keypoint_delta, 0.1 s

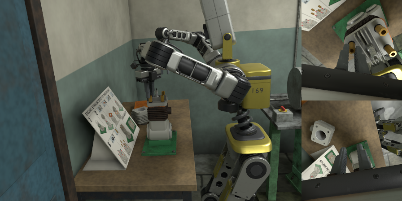R 55 304 1489, 0 100 0, 96 0 -27, 23. L -31 350 1213, 0 100 0, 79 0 61, 13. Base. Camera 616, -2 30 95, 100 8 0

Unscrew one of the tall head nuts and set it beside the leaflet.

R500500500500500500500500500 L500500500484500504515500496 B500500500
